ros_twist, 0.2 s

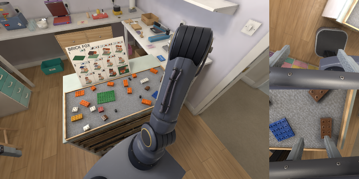R 230 -570 93, -1 0 -100, -19 -98 0, 46. L 329 289 233, 0 0 -100, 0 -100 0, 110. Base. Head -40 52. Camera 29 -49 660, 47 -40 -79, -65 -76 0

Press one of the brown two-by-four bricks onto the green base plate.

right_twist: {linear: {x: -0.042, y: -0.153, z: -0.064}, angular: {x: 0.00, y: -0.04, z: -0.06}}
right_gripper: {position: 0.046}
left_twist: {linear: {x: 0.002, y: -0.004, z: 0.000}, angular: {x: 0.00, y: 0.00, z: 0.00}}
left_gripper: {position: 0.110}
cmd_vel: {linear: {x: 0.000, y: 0.000}, angular: {z: 0.00}}
head: {pan: 0.00, tilt: 0.00}
